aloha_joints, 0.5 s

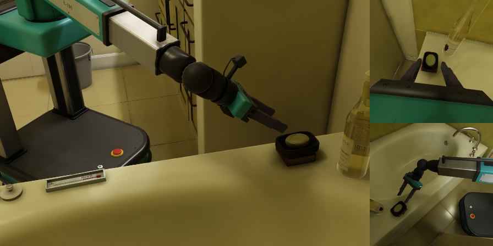R joints 12 80 172 52 -61 100, 854 17 139, 52 59 -62, 76 -66 0, 66. Torso joints 438. Camera 1225 -916 814, -48 67 -57, 83 56 -4
[0.211, 1.393, 0.172, 0.904, -1.067, 1.748, 0.51, 0.438]

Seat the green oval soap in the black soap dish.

[0.214, 1.394, 0.171, 0.904, -1.072, 1.748, 0.51, 0.438]
